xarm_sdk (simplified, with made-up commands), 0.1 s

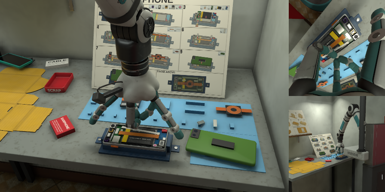R 534 -38 52, 0 0 -100, 99 15 0, 8, tips 0 -13 129, 109 -35 132, 7 9 130, -7 9 130, -108 -35 133. Base. Camera 81 -281 485, 74 37 -57, 42 -91 -4
arm.set_servo_cartesian([533.8, -37.9, 51.8, -179.9, 0.0, 98.7])
arm.set_gripper_position(41)
arm.move_thumb(0.0, -12.5, 129.4)
arm.move_index(108.5, -35.2, 132.3)
arm.move_middle(7.1, 8.7, 129.8)
arm.move_ring(-7.3, 9.1, 130.0)
arm.move_little(-108.4, -35.4, 133.0)
base.move(0.0, 0.0, 0.0)

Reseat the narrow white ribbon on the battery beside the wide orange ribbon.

arm.set_servo_cartesian([533.9, -38.0, 51.8, -179.9, 0.0, 98.7])
arm.set_gripper_position(78)
arm.move_thumb(0.0, -15.6, 132.2)
arm.move_index(111.5, -36.2, 130.3)
arm.move_middle(8.8, 12.1, 132.4)
arm.move_ring(-8.9, 12.4, 132.4)
arm.move_little(-113.2, -36.6, 128.8)
base.move(-0.1, 0.0, 0.0)
